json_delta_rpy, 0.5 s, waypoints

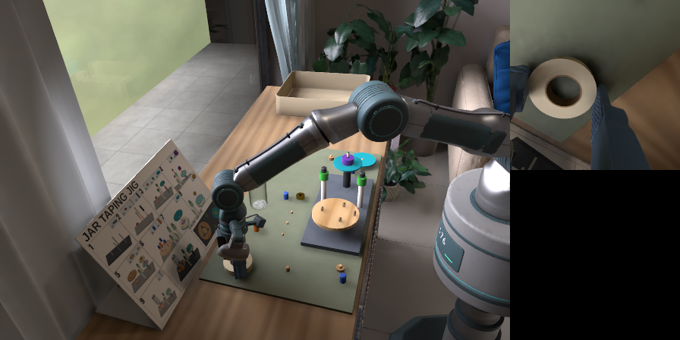R 749 91 24, -2 13 -99, -17 98 13, 78. Base. Camera 677 841 856, 1 -82 -57, -100 4 -8

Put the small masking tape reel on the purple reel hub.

{"arm": {"position": {"x": 0.2, "y": 0.6, "z": 8.6}, "rotation": {"roll": 0.0, "pitch": 0.1, "yaw": 0.0}, "grip": 0.74}}
